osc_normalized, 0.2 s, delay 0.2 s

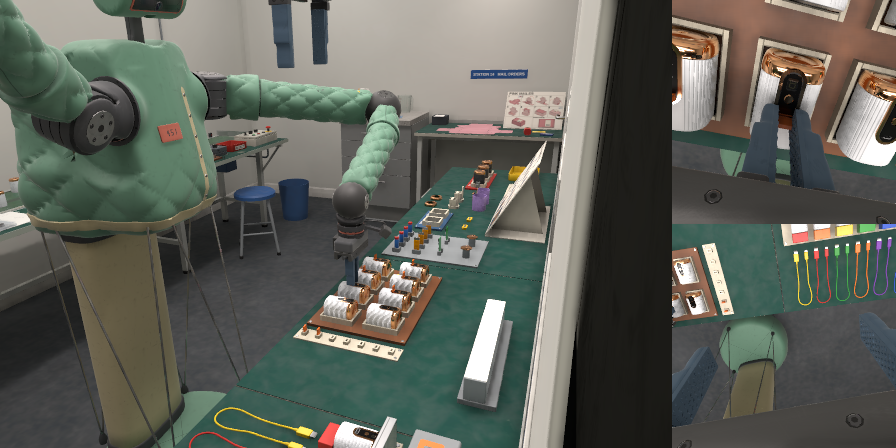R 676 -401 615, 0 0 -100, 0 -100 0, 110. L 596 26 73, 0 0 -100, -9 -100 0, 11. Camera 958 -1064 624, -33 89 -33, 94 34 -3

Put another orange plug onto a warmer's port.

[0.000, 0.000, 0.000, 0.000, 0.000, 0.000, -1.00, 0.002, 0.000, -0.003, -0.001, 0.007, 0.000, 0.57]
